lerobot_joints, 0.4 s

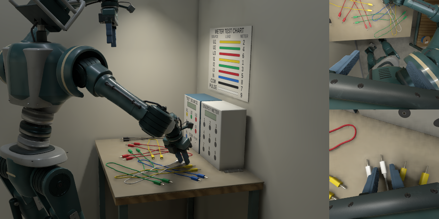R joints 10 65 -34 111 39 -57 44, 442 -360 20, 47 -2 -88, -5 -100 -1, 26. L joints 143 -4 -88 76 -33 92 -144, 257 -132 507, -8 -12 -99, -76 -63 14, 110. Torso joints 481. Base. Camera -770 -1243 520, 76 62 -19, 63 -77 1
{"right_j1.pos": 9.9, "right_j2.pos": 64.7, "right_j3.pos": -34.1, "right_j4.pos": 110.8, "right_j5.pos": 38.9, "right_j6.pos": -57.4, "right_j7.pos": 43.8, "right_grip.pos": 23, "left_j1.pos": 142.6, "left_j2.pos": -4.3, "left_j3.pos": -88.2, "left_j4.pos": 75.9, "left_j5.pos": -33.1, "left_j6.pos": 92.2, "left_j7.pos": -144.1, "left_grip.pos": 100, "t1.pos": 481.1, "forward.pos": 0.0, "left.pos": 0.0, "turn_left.pos": 0.0}

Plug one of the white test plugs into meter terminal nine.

{"right_j1.pos": 10.1, "right_j2.pos": 64.0, "right_j3.pos": -34.4, "right_j4.pos": 109.6, "right_j5.pos": 38.7, "right_j6.pos": -56.9, "right_j7.pos": 43.2, "right_grip.pos": 23, "left_j1.pos": 142.5, "left_j2.pos": -4.4, "left_j3.pos": -88.2, "left_j4.pos": 75.7, "left_j5.pos": -33.2, "left_j6.pos": 92.2, "left_j7.pos": -144.2, "left_grip.pos": 100, "t1.pos": 481.1, "forward.pos": -0.4, "left.pos": -0.1, "turn_left.pos": 0.0}
